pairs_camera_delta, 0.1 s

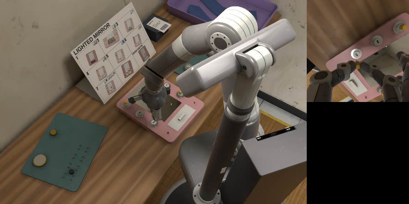R 1 42 1385, -1 53 85, -28 -81 51, 6, tips 0 -16 175, 30 95 177, 0 14 177, -30 106 172. Base. Camera 1270, 0 -58 -81

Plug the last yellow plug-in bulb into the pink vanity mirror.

position x=+0 y=+1 z=+1 rotation rx=-0.1 ry=-0.1 rz=+0.0 grip=-6 thumb thumb_x=+0 thumb_y=+21 thumb_z=-10 index index_x=+0 index_y=+0 index_z=+0 middle middle_x=+0 middle_y=-32 middle_z=-18 ring ring_x=+0 ring_y=+3 ring_z=-3 | base forward=+0 left=+0 turn_left=+0.0
